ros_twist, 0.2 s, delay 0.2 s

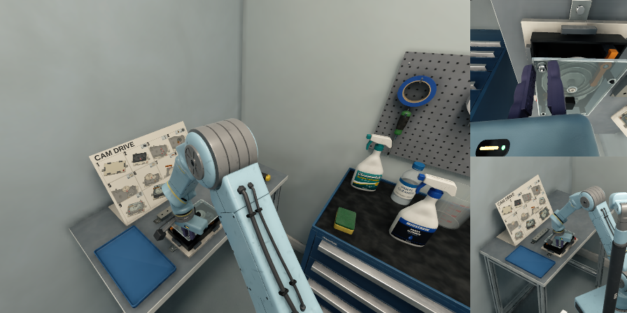R 526 128 73, 0 0 -100, 74 68 0, 17. Base. Camera 23 151 682, 79 -31 -53, -37 -93 0

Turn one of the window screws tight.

twist: {linear: {x: -0.013, y: 0.003, z: -0.004}, angular: {x: -0.04, y: 0.01, z: 2.10}}
gripper: {position: 0.017}
cmd_vel: {linear: {x: 0.000, y: 0.000}, angular: {z: 0.00}}
